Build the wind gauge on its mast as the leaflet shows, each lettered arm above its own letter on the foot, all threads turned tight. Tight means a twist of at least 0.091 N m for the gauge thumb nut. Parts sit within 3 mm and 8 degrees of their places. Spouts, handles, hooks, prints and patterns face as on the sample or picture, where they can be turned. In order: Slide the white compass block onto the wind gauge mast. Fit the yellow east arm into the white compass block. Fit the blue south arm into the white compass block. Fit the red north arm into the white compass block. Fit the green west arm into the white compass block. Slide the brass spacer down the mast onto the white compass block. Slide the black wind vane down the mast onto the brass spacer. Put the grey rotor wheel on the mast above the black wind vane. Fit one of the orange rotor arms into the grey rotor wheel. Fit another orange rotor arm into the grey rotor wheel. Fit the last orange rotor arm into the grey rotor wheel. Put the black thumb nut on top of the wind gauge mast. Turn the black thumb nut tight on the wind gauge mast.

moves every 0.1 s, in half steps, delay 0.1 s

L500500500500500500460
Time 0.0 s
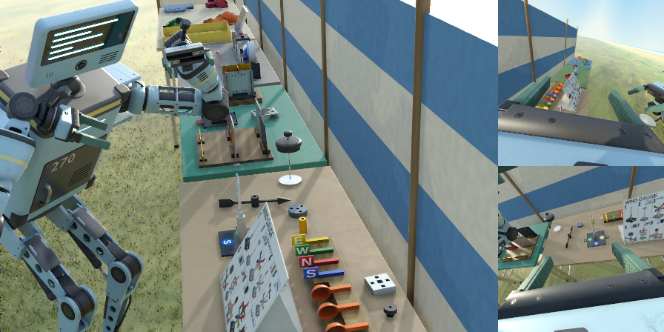C524 R398641633583550525524509403110e327673578 L452612684525507403403506475110e458672778

L499506498503500500460
L497514497507500502460
L495530491515498505460
L494548487522496507460
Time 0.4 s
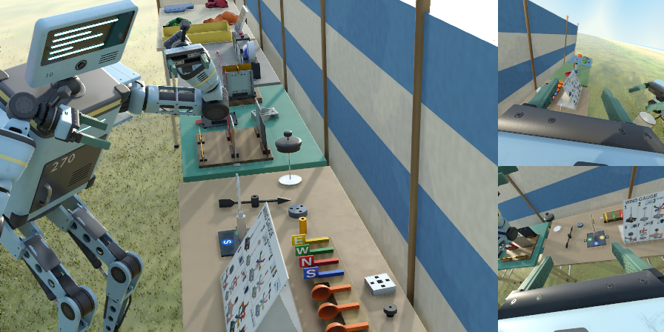C524 R398641633583550525524509403110e327673578 L452616683525513404403505475067e459671778

L490562482529496509469
L488568484533498511500
L488570484533498511500
L489572481533496511500
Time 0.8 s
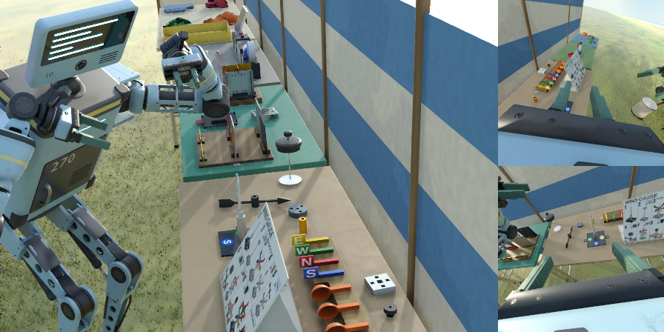C524 R398641633583550525524509403110e327673578 L450630680526536410403504474036e460668775

L489570481535496512500
L487570482535498512500
L487570482533498511500
L489570481533498511500
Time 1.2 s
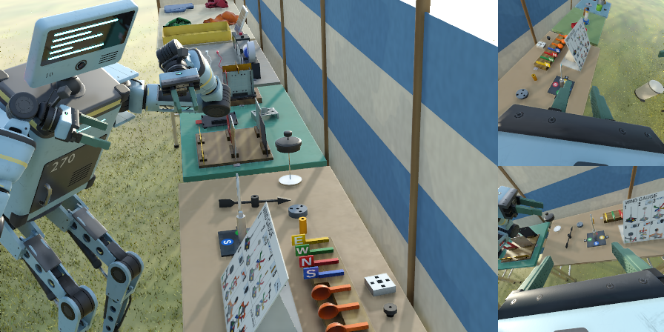C524 R398641633583550525524509403110e327673578 L447646675523559423404502473036e461666768

L489568481535498512500
L487568482535496512500
L487568482532498512500
L488564484529498512500e500488473
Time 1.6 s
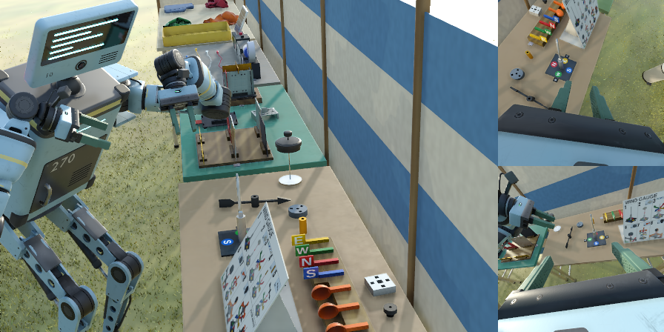C524 R398641633583550525524509403110e327673578 L444660671518579441404501471036e461666758

L491552487524498509500e501480483
L493532492515500505500
L496518495508500503500
L499506498504500502500
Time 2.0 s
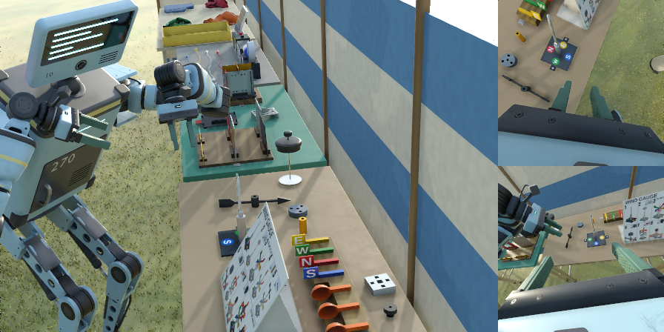C524 R398641633583550525524509403110e327673578 L443669669515586452404500471036e461663755

hold
hold
L500500500
R500496500 L500496500
R500488500e494486500 L500488500e498490501
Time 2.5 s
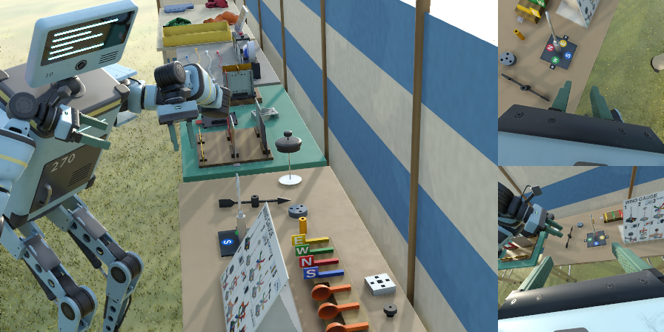C524 R398640633583550525524509403110e327673578 L443669669515587452404500471036e461663755

R498478501e492474499 L500478500e496478501
R498468501e489466499 L500468500499500498500e496470501
R500460500e492458499 L498460501e496462501
R500450500499500498500e496450501 L500450500e494454500
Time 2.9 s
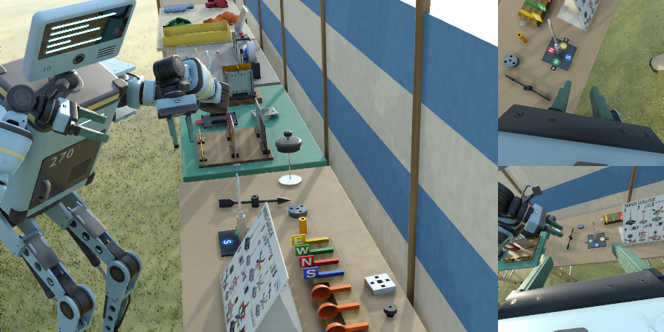C524 R398634633583550525524509403110e325666578 L443661669515586452404500471036e460657755

R498446501e496448501 L500446500e494450500
R500450500e496450501 L500448500e496450501
R500456500e496454501 L500454500e496456501
R500460500e494460502 L500462500e494460502
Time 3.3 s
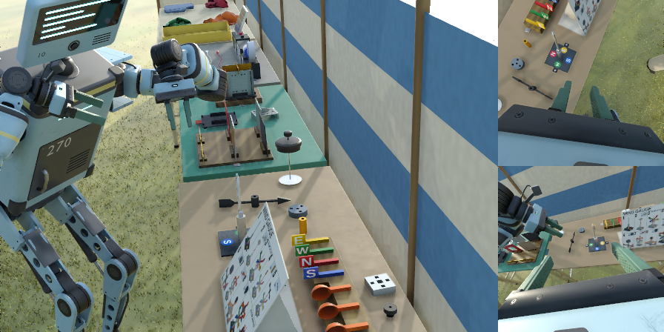C524 R397623634583549525524508403110e325655578 L443650669515586452404500471036e459646755

R500458500e493458504 L500460500e494458505
R498458501e490456504 L500456500499500498500e494454505
R498456501e490454504 L500454500e494452505
R500454500e490454504 L500454500e494450505
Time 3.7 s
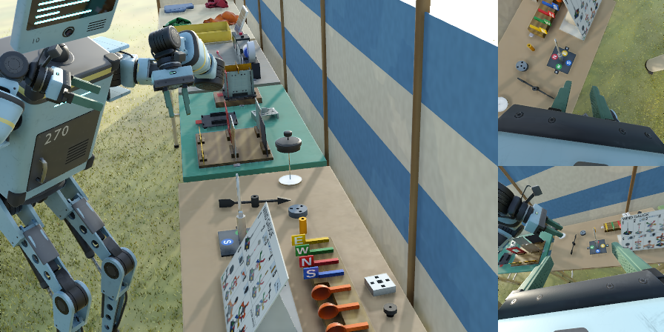C524 R397613634583549525524508403110e323645579 L442641669516586451404501471036e458636756

R500456500499500498500e488456505 L500456500e492452507
R497456500e487456506 L498458501e490454506
R497456500e485454508 L498454501e489450509
R498452501e485450508 L500452500e488446508
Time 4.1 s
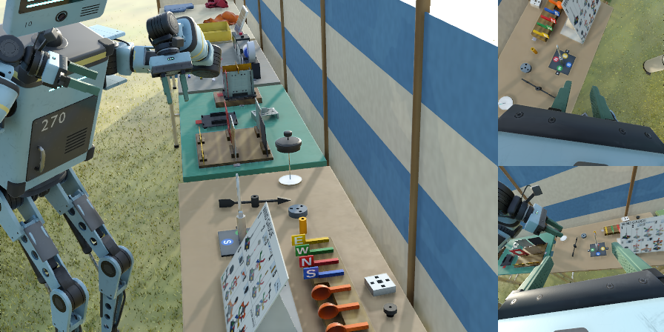C524 R397603634584549525524508403110e320635580 L442631669516586451404501471036e456625757

R500456500e484452509 L500454500e487448509
R500458500e481454509 L500456500499500498500e485448510
R498458501e481454511 L500458500e484450512
R498458501e479454513 L498460501e481450511
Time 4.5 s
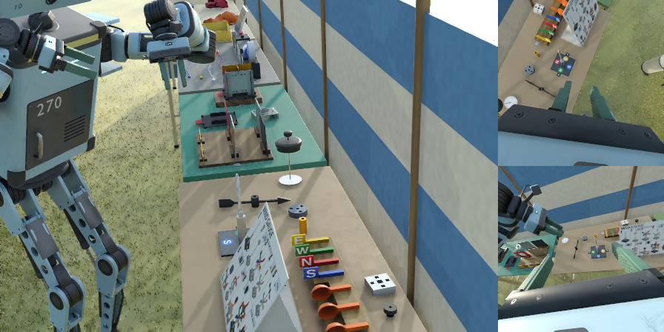C524 R397593634584549525524508403110e317624582 L442621669516586451404502471036e452614760

R500462500e478456514 L497462500e479448513
R502468499e476460515 L500468500501500502500e476452513
R503476497e473466518 L502476499e474458512
R504486499501500502500e473472518 L502486499501500502500e474468512
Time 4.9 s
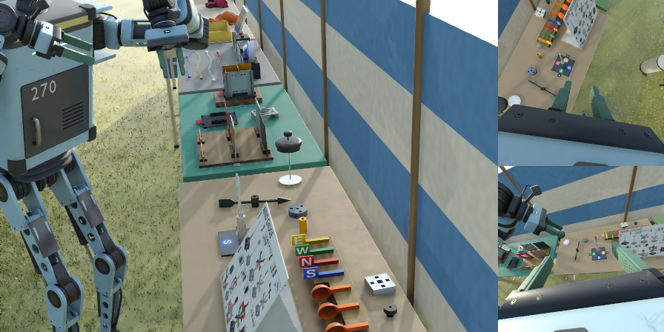C524 R397586634584549525524508403110e312616585 L442613669516586451404501471036e447604762

R506498498e484486512 L503502497503500503500e483486507
R505508496500500503500 L503508497
L502506499
R498494501500500500500
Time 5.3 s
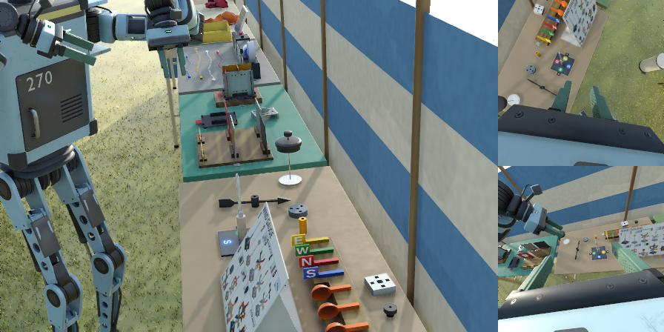C524 R398587633583550525524509403110e309615587 L443615669514587453404500471036e445602763

hold
hold
E501509
E504532
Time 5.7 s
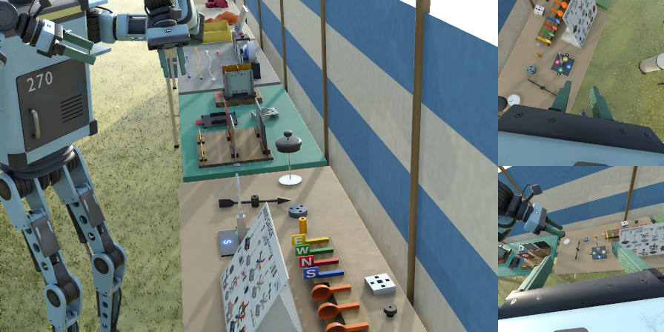C524 R398586633583550525524509403110e309614587 L443614669515587453404500471036e445602763

E507563
E510587
E511593
E509576
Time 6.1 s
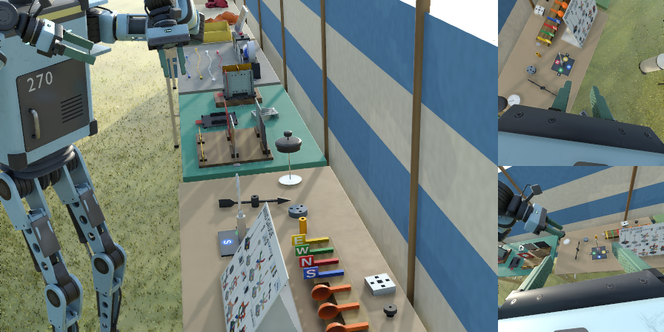C524 R398586633583550525524509403110e309614587 L443614669515587453404500471036e445602763

hold
hold
hold
hold
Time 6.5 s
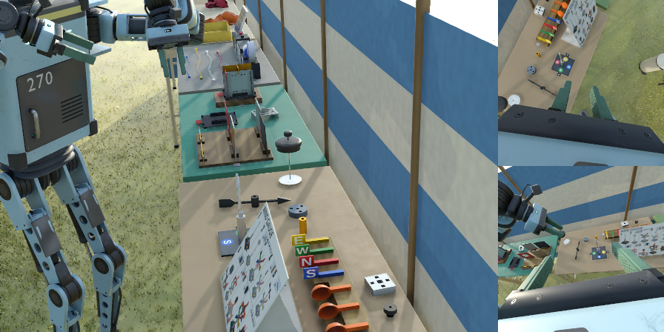C524 R398586633583550525524509403110e309614587 L443614669515587453404500471036e445602763

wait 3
B500499501
B501496504
B502490510
B504483516
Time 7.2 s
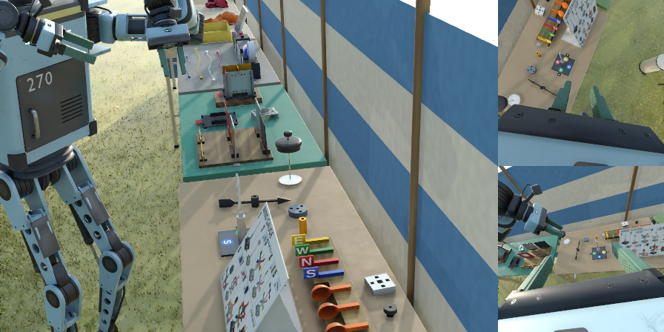C524 R398586633582550526525509404110e311614585 L443614669515587453405500469036e444602763

B505477521
B506473525
B507470528
B508467531
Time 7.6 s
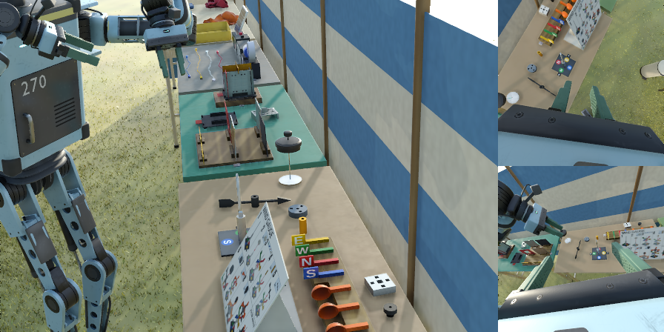C524 R401586627580550532532509406110e317614573 L442614667519587454407500463036e437602760

B508465533
B508465534
B508466533
L501500502 B508467532
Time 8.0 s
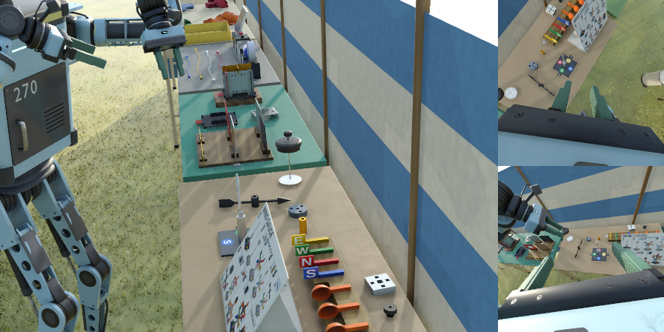C524 R405586620577550540542509410110e327614558 L442614663523587456412500453036e428602757

B507470529
B506473526
B505478521
B504483516
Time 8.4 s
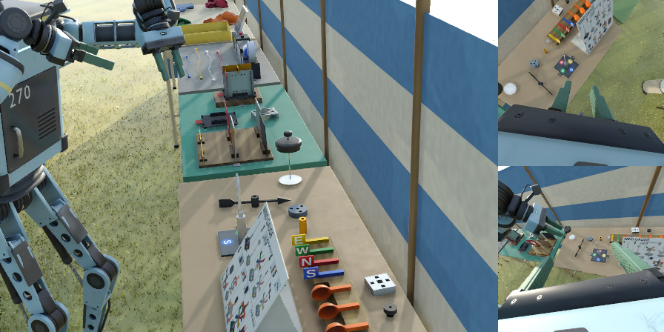C524 R409586615573550546549509413110e336614547 L443614661527587458415500447036e421602753

B502489510
B501495505
B502497504
B507493509
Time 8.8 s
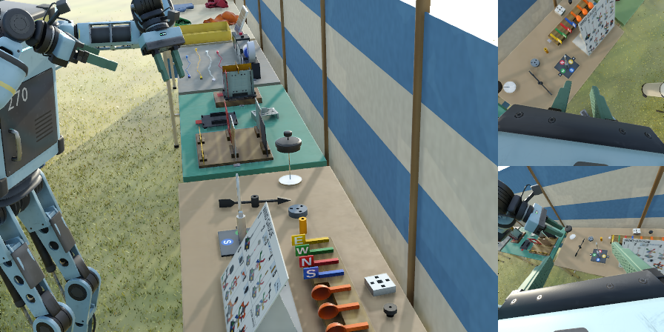C524 R410586614572550548551509414110e339614544 L443614661528587459417500445036e419602752

B514485517
B521478525
B525473530
B529470535
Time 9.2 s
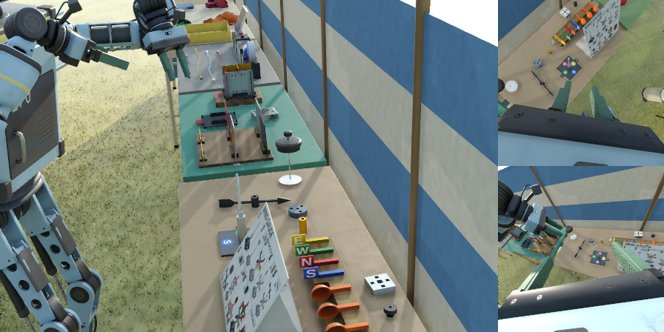C524 R420586610569550553556509418110e354614535 L450614659531587461421500439036e419602748

B531468538
B532467539
B532467538
B530469536
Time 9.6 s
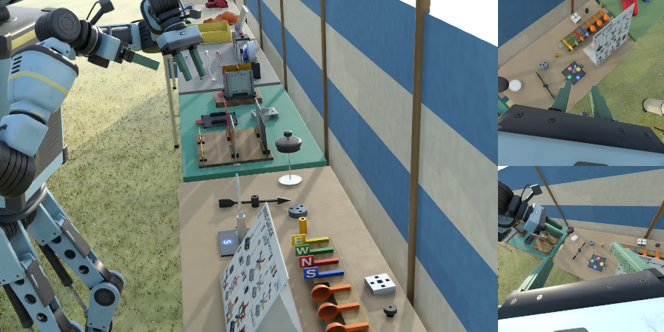C524 R437586605562550560565509425110e380614523 L461614657535587464428500430036e420602742

B527473533
B523477528
B517482521
B510489513
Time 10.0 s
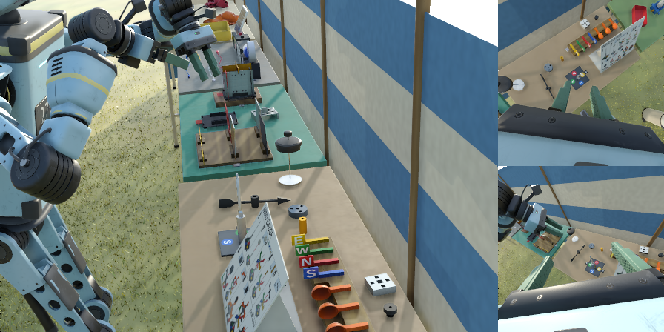C524 R450586603557550565572509431110e400614517 L470614657538587468434500424036e421602738

B505495506
B504497504
B510493507
B519486513
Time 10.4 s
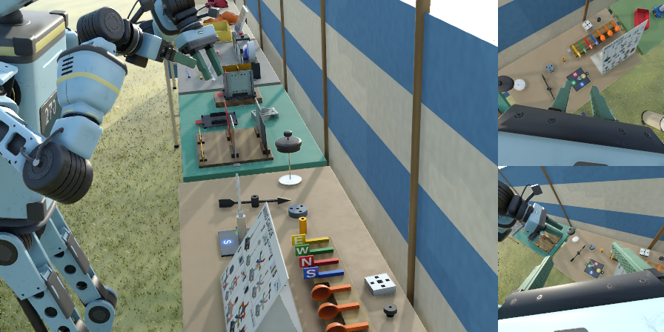C524 R452585603556550566573509432110e405614515 L471614658539587468436500423036e422602737

B527480519
B534475523
B540472527
B545469531
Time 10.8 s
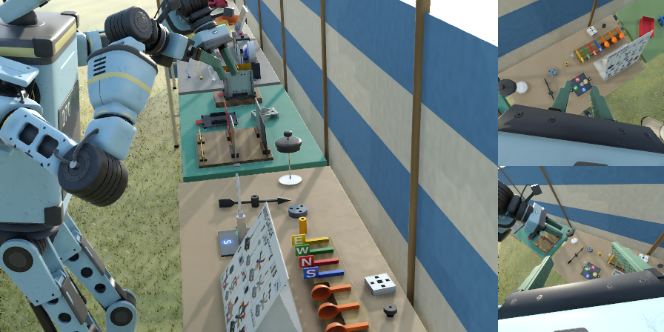C524 R469586600551550570577509437110e427614510 L484614656541587471441500419036e430602733

B548467533
B549466534
B548466533
B547467532
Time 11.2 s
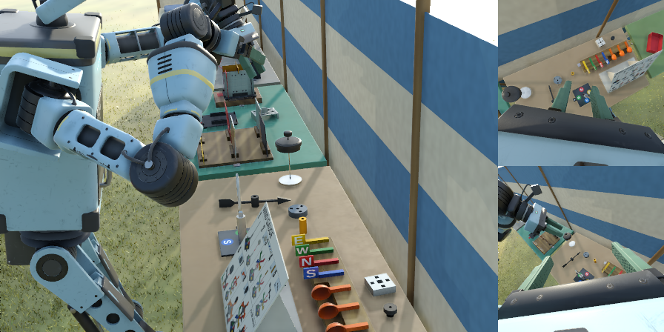C524 R495586599544550575583509445110e461614505 L504614655543587475450500414036e441602727

B544470531
B540473528
B534476524
B527480519
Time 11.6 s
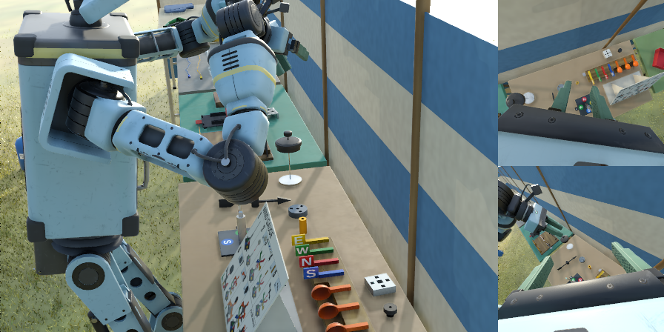C524 R516586600537550578588509453110e490614503 L520614657545587479457500410036e451602723

B520486514
B512492508
hold
hold
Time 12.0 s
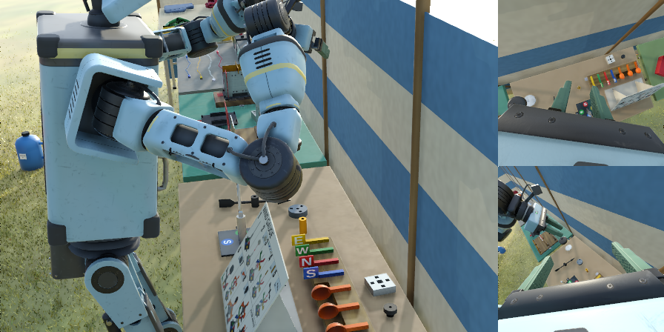C524 R523586601535550579589509455110e500614503 L525614658545587480460500408036e455602721

hold
hold
hold
hold
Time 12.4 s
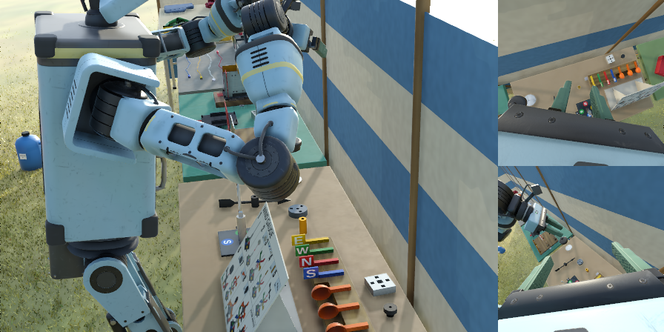C524 R522586601535550579589509455110e500614503 L524614658546587480460500408036e454602721

hold
hold
E500496
E500476
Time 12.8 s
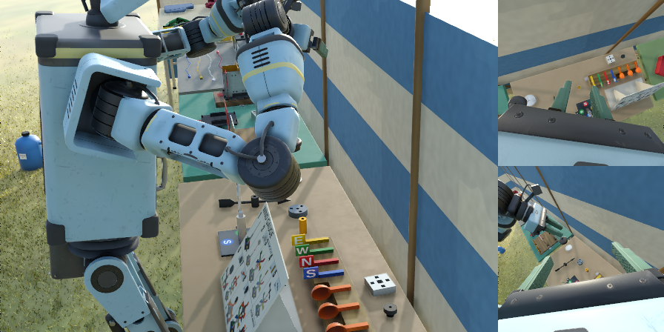C524 R522586601535550579589509455110e500614503 L524614658546587480460500408036e454602721

E500445
E500416
E500403
E500412
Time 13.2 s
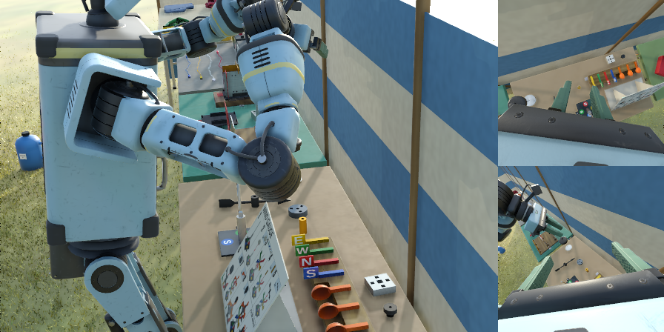C524 R522586601535550579589509455110e500614503 L524614658546587480460500408036e455602721

E500441
hold
hold
hold
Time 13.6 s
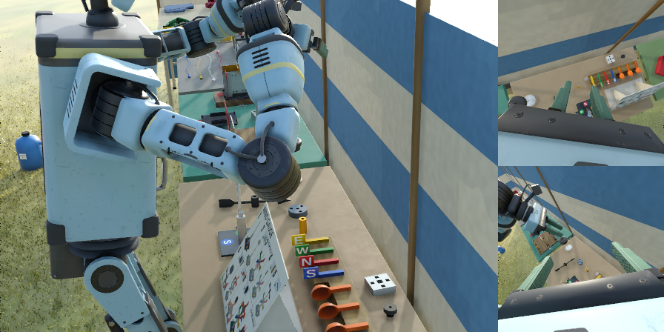C524 R522586601535550579589509455110e500614503 L524614658546587480460500408036e454602721

hold
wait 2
R505514497498502502472 L509504504500498500500
R509532494496506501500 L521510506500496500500
R521562486491512502500 L536518511500492500500
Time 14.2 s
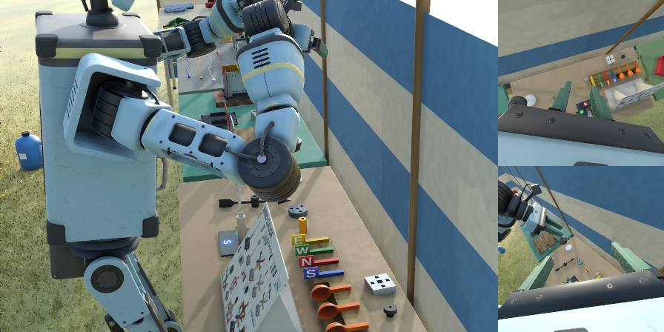C524 R523588600536551578588509454094e499615502 L525614659546587481461500408036e455602721

R533584480487516506500 L548522514500488500500
R537598477486518507500 L542518512500490500500
R538604475486520507500 L527512507500494500500
R538606475484520507500 L513506505
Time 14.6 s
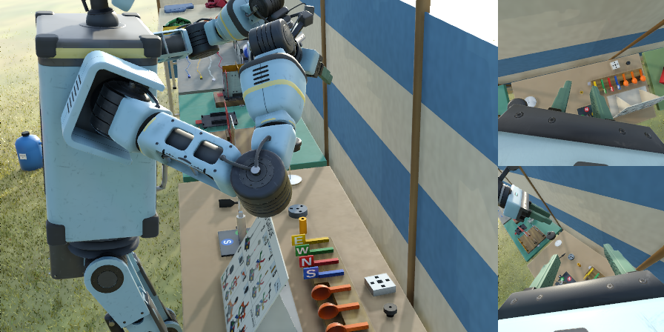C524 R530607596542559569582508443082e493621497 L534618661547587484467500406036e457603718

R538604475484520507500 L504502501
R538604475486522507500
R538606475488522508500
R538606475488520510500
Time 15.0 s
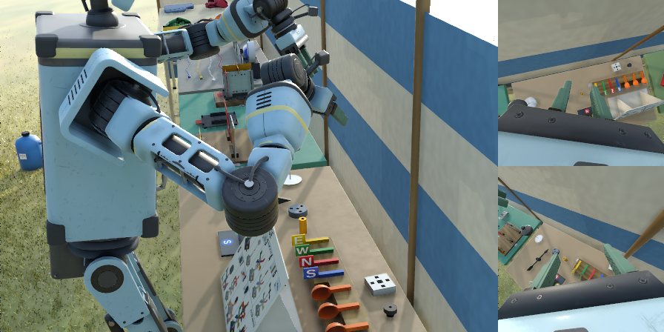C524 R538629591548568555571506430082e489628495 L535619662547587484468500405036e457603718

R537606477488520510500
R535604478488520510500
R535604478488520510500
R535604476490520510500
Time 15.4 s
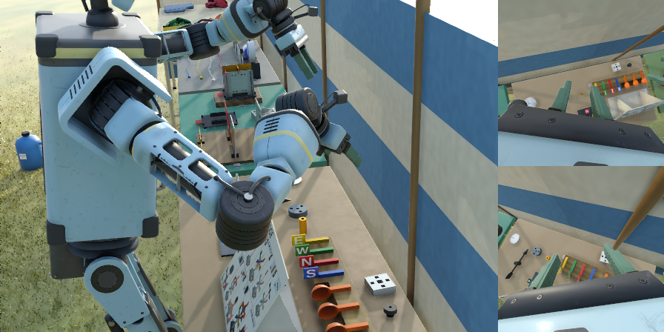C524 R546652586550577541560504420082e486635497 L535619662547587484468500405036e457603718

R535604476490522510500
R535604478490522510500
R533606480492520511500
R533604480492520511500
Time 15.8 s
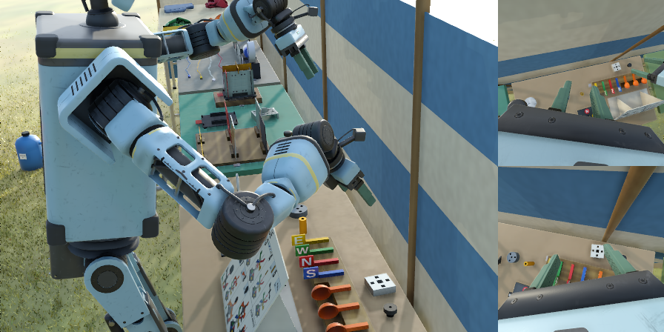C524 R554675581548583527546502411082e485642503 L535619662547587484468500405036e457603718

R533604480492522511500
R530606482494522511500e505524538
R526606483494520511500e504524542
R524600484496518511500
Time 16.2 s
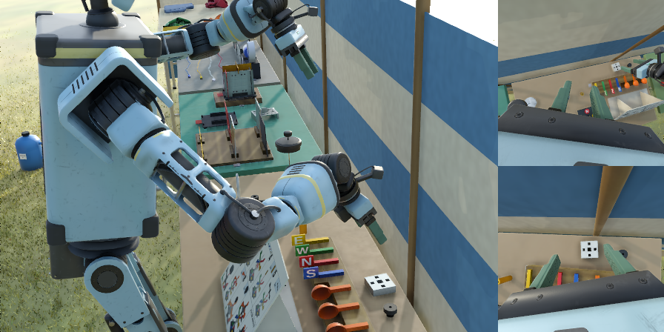C524 R561699576544588515531501405082e486648511 L535619662547587484468500405036e457603718

R516596489496518509500
R509572494497512505500
R502544498
R502518500500502500500
